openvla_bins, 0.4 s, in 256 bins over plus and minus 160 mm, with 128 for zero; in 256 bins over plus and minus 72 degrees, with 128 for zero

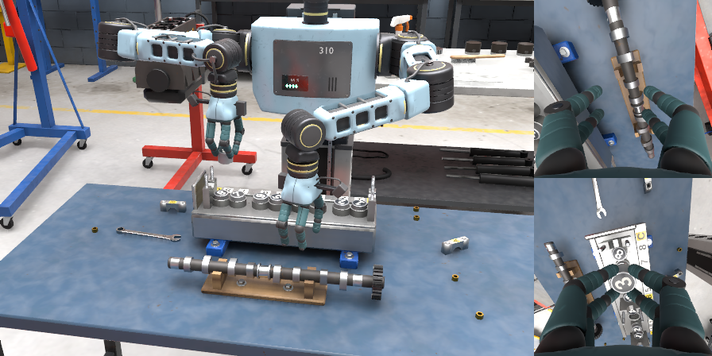R -97 -65 1335, 0 91 41, 37 -38 85, 11, tips 19 -13 129, 19 14 130, -19 13 130, -19 -12 130. L 69 111 1158, 1 91 42, -46 38 -81, 54, tips 19 35 131, 19 -35 131, -19 -35 131, -19 36 131. Base. Camera 1516, -1 -91 -41

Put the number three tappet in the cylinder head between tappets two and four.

202 134 113 128 120 124 0 128 128 128 128 128 128 128 128 128 128 128 128 127 141 128 128 112 121 123 128 128 128 128 128 128 128 128 128 128 128 128 128 128 128
